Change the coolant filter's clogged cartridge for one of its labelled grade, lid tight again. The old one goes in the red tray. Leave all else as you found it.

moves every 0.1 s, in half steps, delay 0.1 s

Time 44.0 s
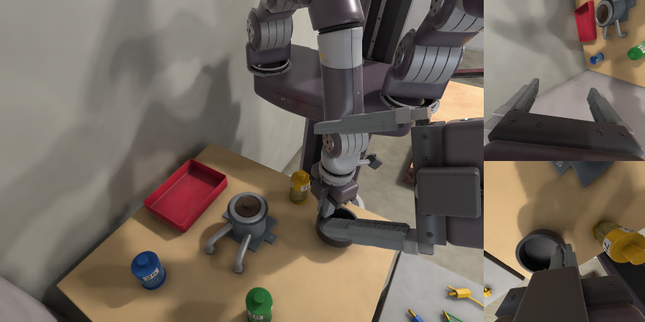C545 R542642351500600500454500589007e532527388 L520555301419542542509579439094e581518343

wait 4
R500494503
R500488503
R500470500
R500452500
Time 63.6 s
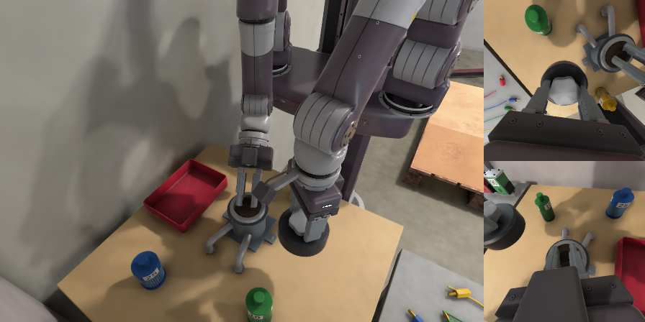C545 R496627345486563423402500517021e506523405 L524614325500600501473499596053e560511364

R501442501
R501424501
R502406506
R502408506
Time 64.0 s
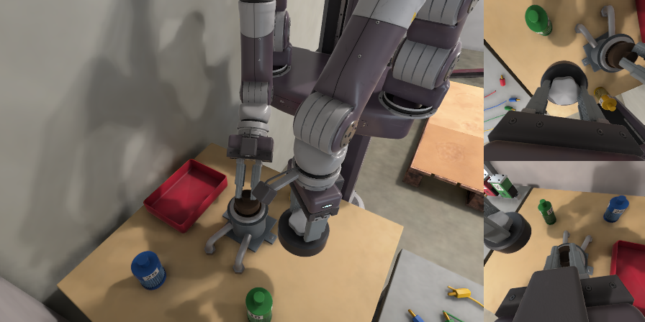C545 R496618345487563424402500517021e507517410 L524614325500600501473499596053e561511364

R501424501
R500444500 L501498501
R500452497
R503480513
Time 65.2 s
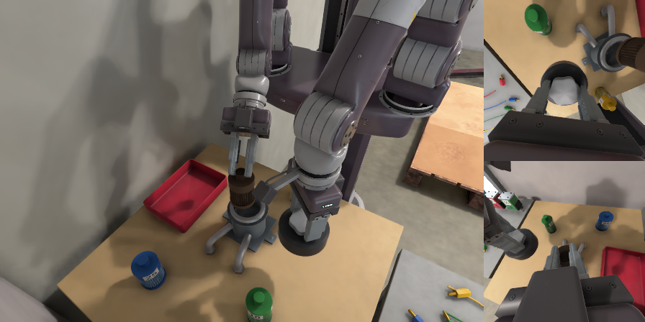C545 R490603348482562424403500523021e508505422 L524614325500600501473499596053e560511363

R415504551506528498500e481498527
R404508558507532499500
R404520558507534499500
R407534555506534498500
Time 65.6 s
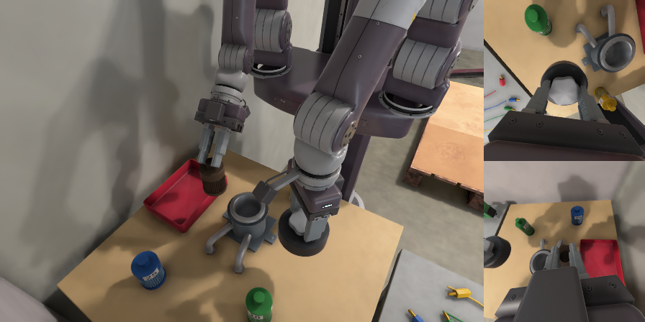C545 R474605358469565431409500541021e504505426 L524614325500600501473499596053e561512364

R419552550506530498500
R434564543504524499500
R453570531503518500500
R470570524503512500500
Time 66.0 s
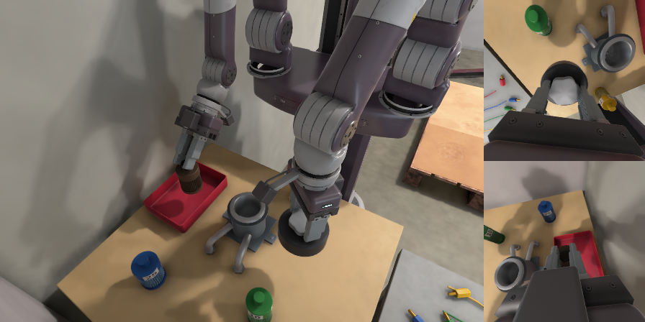C545 R456619368457568441419500558021e492514418 L524614325500600501473499596053e561511364

R485558516503508500500
R494542508
R501526504
R503514503
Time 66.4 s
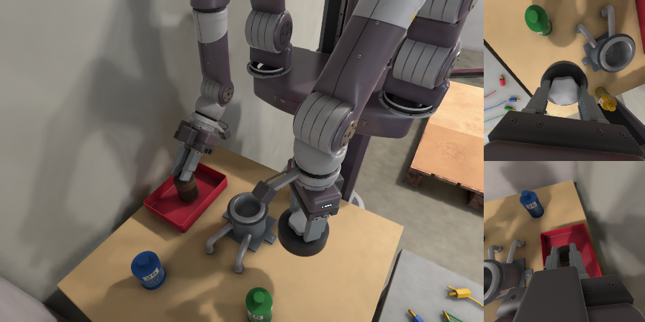C545 R454629370455569443421499561021e487522413 L524614325500600501473499596053e561511364

hold
hold
hold
R504482504500500500500
hold
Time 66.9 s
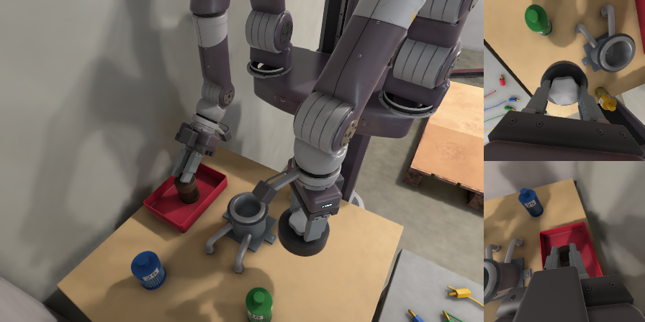C545 R454630370455568443421499561021e487522412 L524614325500600501473499596053e561511364

hold
R501498501
hold
R497516497500500500535
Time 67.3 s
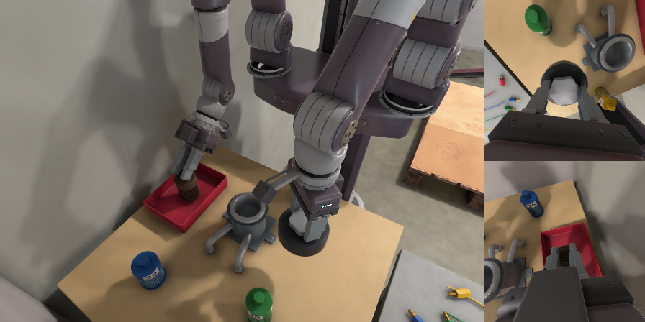C545 R454628370455568443421499561021e488520414 L524614325500600501473499596053e561511364

R496522496
R497518497
hold
hold
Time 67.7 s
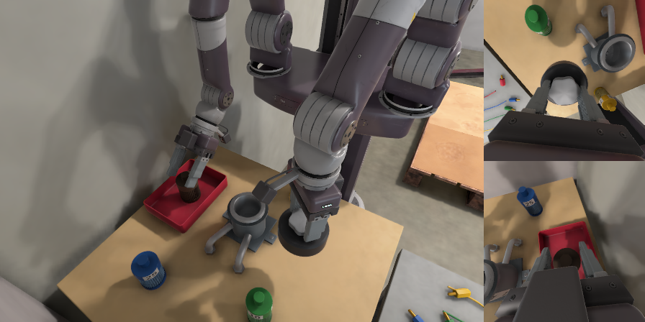C545 R453632369455569443421499561056e486524411 L524614325500600501473499596053e561511364

R504494502
R503486500
R502470493500498500500
R501456480499496501500
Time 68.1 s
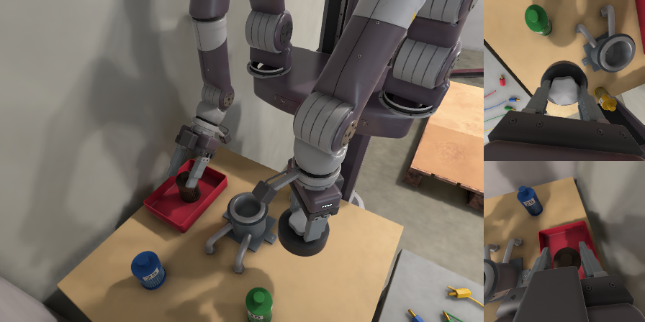C545 R454630369455569443421499561056e487522412 L524614325500600501473499596053e561511364

R498448459496494501500
R493446437494492502500
R487456416494490502500
R484470400494488502500
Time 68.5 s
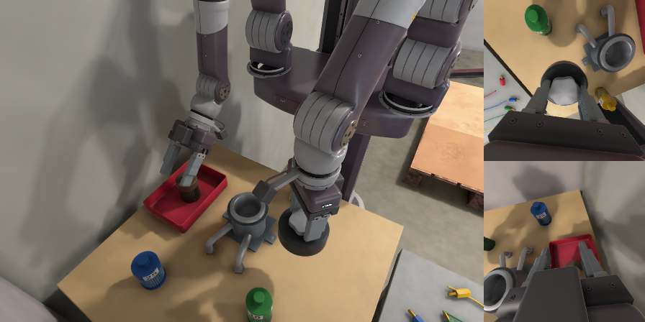C545 R452620358457566439418500557056e490517413 L524614325500600501473499596053e561511364

R482486395493490504500
R480496395493490504500
R479508398493492504500
R482516410493494504500
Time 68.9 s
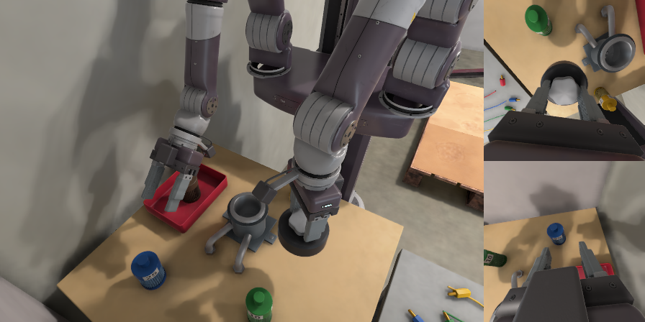C545 R449617338460563433414500552056e489521406 L524614325500600501473499596053e561511364

R485518428494494502500
R489518451497496503500
R493512474497498503500
R498506491
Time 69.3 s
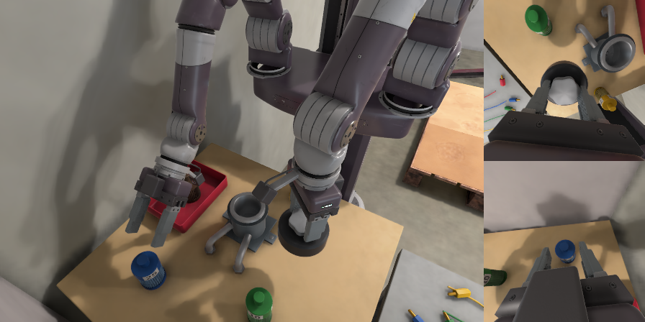C545 R445621322461560430412500548056e486529397 L524614325500600501473499596053e561511364

R500502500
hold
hold
R500500500
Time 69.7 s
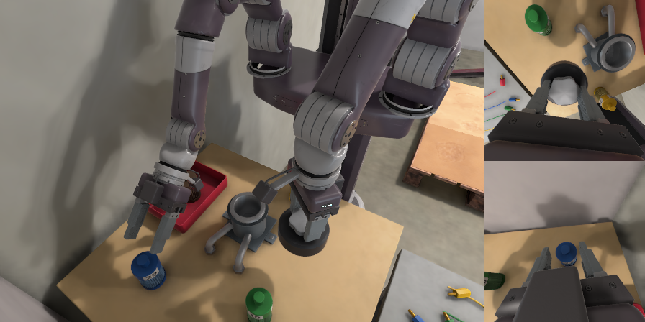C545 R444622320461559429412500548056e486531396 L524614325500600501473499596053e561511364

R499504496
R496510490
R494518484
R491526481
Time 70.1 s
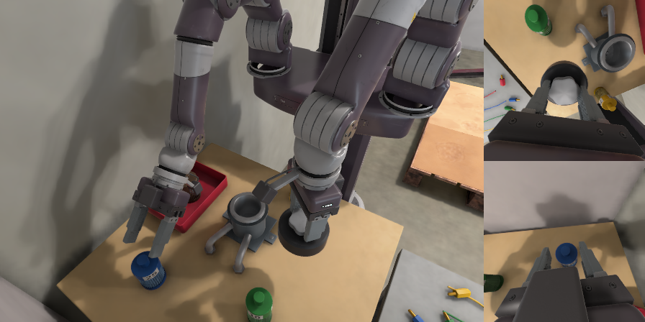C545 R444624319461559429412500548056e485533395 L524614325500600501473499596053e561511364

R491528481
R491524484
R495516491
R500508497
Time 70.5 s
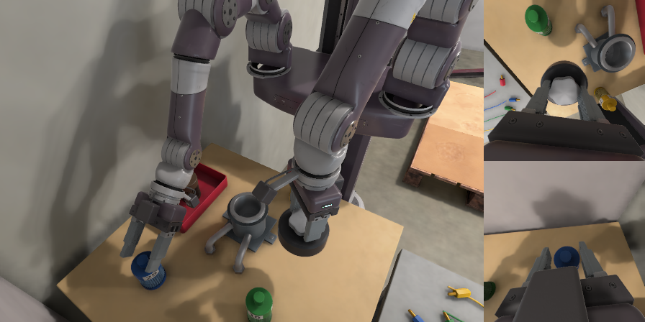C545 R441630314461559429412500548056e483540391 L524614325500600501473499596053e561511364

hold
R501498501
R501498501500500500460
R501498501500500500460
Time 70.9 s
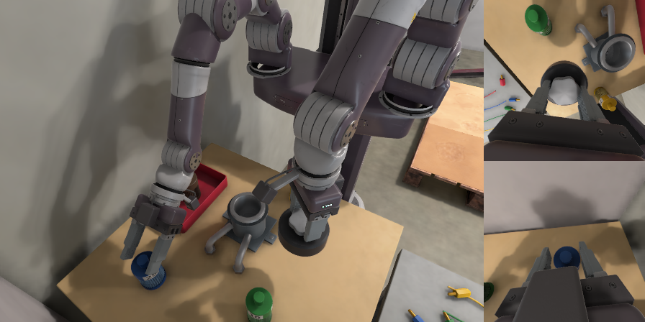C545 R442631314461559429412500548045e483540391 L524614325500600501473499596053e561511364

R501498501500498500460
R500498503500500500478
hold
R501498501
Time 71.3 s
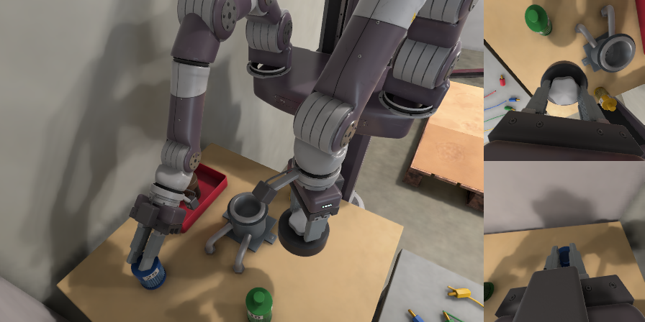C545 R441631314462559429412500548021e483540391 L524614325500600501473499596053e561511364

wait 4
R503498500
hold
hold
hold
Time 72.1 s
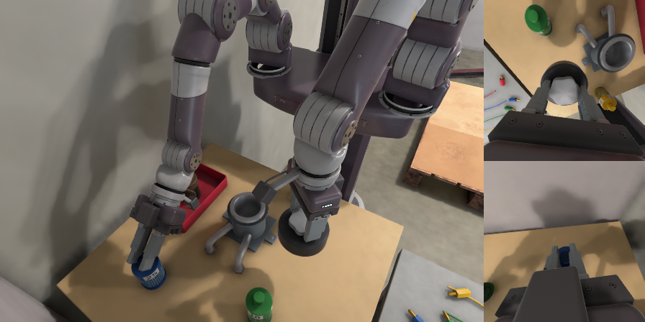C545 R442631314461559429412500548021e483540391 L524614325500600501473499596053e561511364

R501492501
R501482501
R505462503499498501500
R511442506
R522426513500498500500
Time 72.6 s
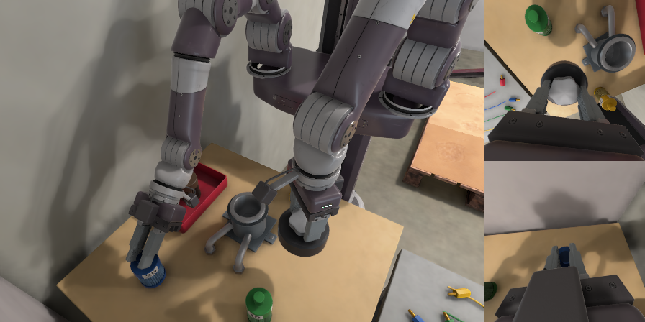C545 R442627314462559429412500547021e484537392 L524614325500600501473499596053e561511364

R534416521500496500500
R552420532500492500500
R567432540500490500500
R579450547500488500500
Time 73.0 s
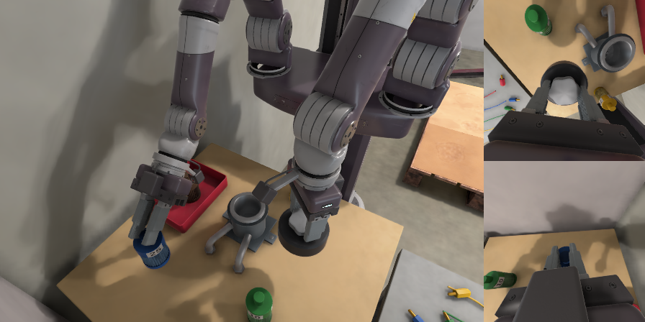C545 R451609320464559427410500544021e492520403 L524614325500600501473499596053e561511364

R590466554500486500500
R597478556499484499500
R598488557499484499500
R598496557500482500500
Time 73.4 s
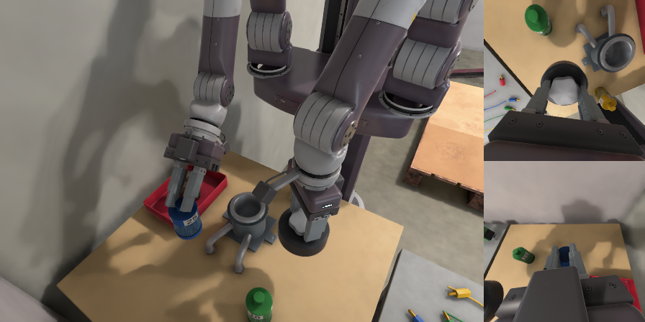C545 R468603329471559424407500536021e499513411 L524614325500600501473499596053e561511364

R594502556500480500500
R588508551500482500500
R574512544501484499500
R553512530501486499500
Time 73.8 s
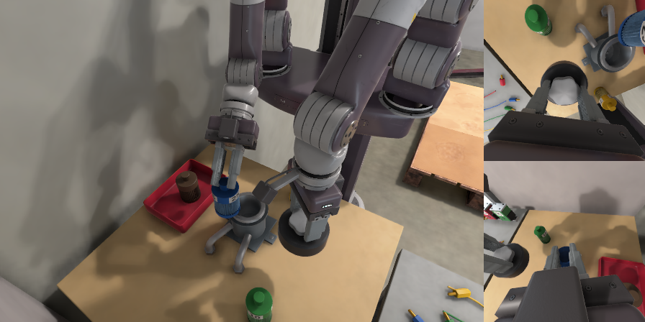C545 R487603341480558421403500524021e506509418 L524614325500600501473499596053e561511364

R533510519
R518506511500496500500
hold
R503500503
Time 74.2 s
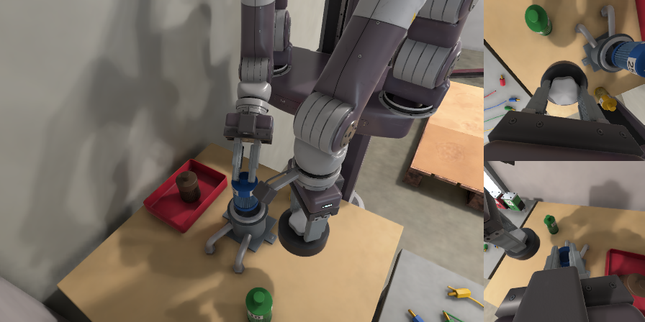C545 R495606346486559420402500517021e509509420 L524614325500600501473499596053e561511364

hold
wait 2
R501500501
R501502501
R503508500
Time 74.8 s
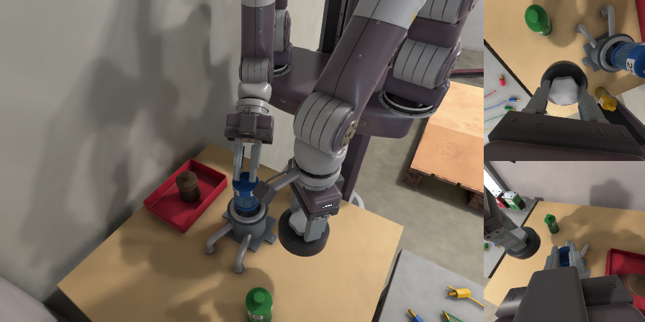C545 R495606346486559420402500517021e509509419 L524614325500600501473499596053e561511364

R503512500
R501518499
R500524500
R501532501
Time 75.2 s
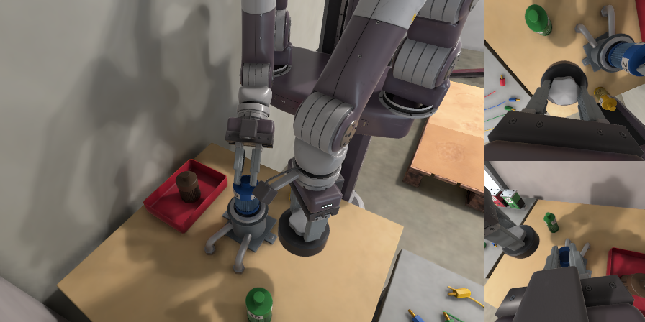C545 R496609345486559420402500517021e508511417 L524614325500600501473499596053e561511364

R502546506
R501558504
R501562504
R501560504
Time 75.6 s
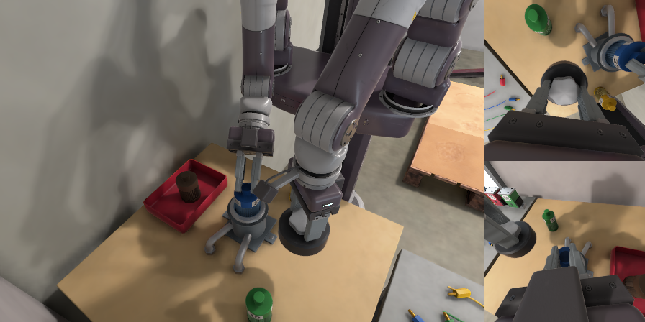C545 R496615345486557419402500517021e507516411 L524614325500600501473499596053e560511364

R501556507
R501550507
R501542507503500497500
R501534507
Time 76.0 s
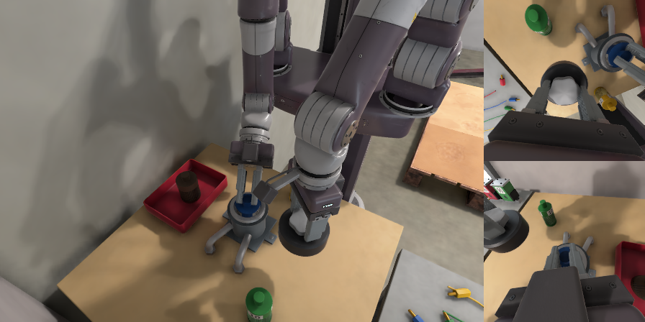C545 R496626344485557419402499517021e506525403 L524614325500600501473499596053e560512364

R501528507
R501522507
R501524507
hold
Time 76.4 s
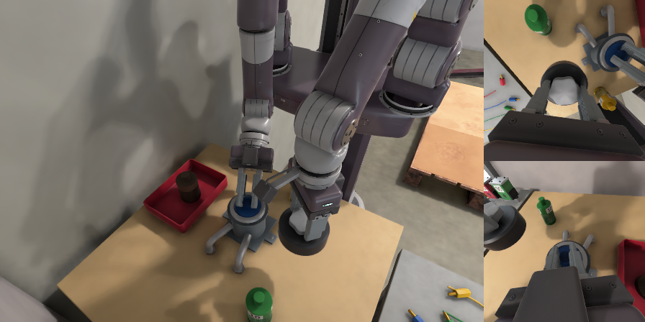C545 R496627345486556418401500517021e506527402 L524614325500600501473499596053e560511364

hold
R501522504
R501518504
R501512504
R501506504507500499519
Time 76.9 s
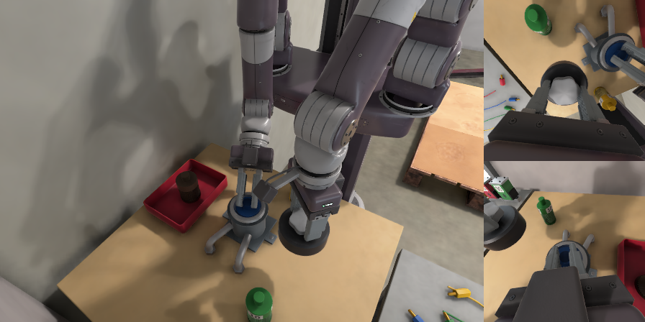C545 R496627345486556419401500517021e506527402 L524614325500600501473499596053e560512364

R501500504
R500488503 L500496503
R498480507 L491494511499504501500
R493470514500502500500 L480492520499508501500
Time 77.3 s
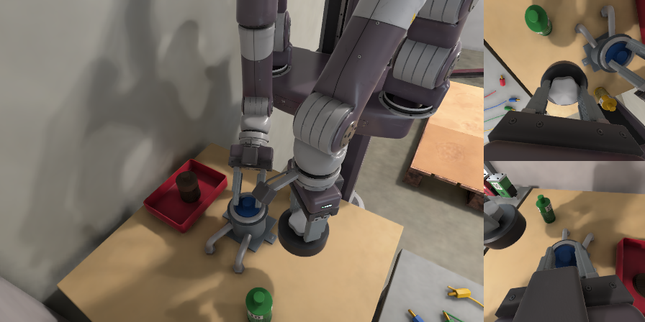C545 R496626345486559420401500517040e506524404 L523614326499600500474499597053e560511364

R483456526500508500500 L462490536500514500500
R468444539500512500500 L446488550500522500500
R449442551500518500500 L431490564500526500500
R433448560503524500500 L422494569500528500500
